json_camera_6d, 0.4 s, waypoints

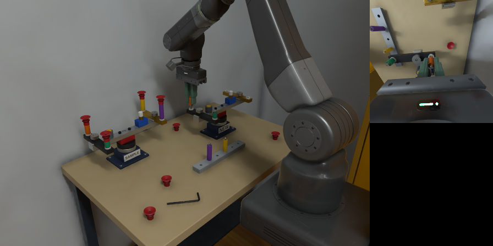R 23 -85 1133, 1 90 44, -69 -31 66, 14. Base. Camera 1380, -2 -90 -44
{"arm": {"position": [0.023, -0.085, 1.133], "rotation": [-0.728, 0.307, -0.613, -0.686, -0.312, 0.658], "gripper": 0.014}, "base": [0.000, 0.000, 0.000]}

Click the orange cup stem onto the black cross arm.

{"arm": {"position": [0.023, -0.076, 1.137], "rotation": [-0.727, 0.307, -0.613, -0.686, -0.312, 0.657], "gripper": 0.000}, "base": [0.000, 0.000, 0.000]}
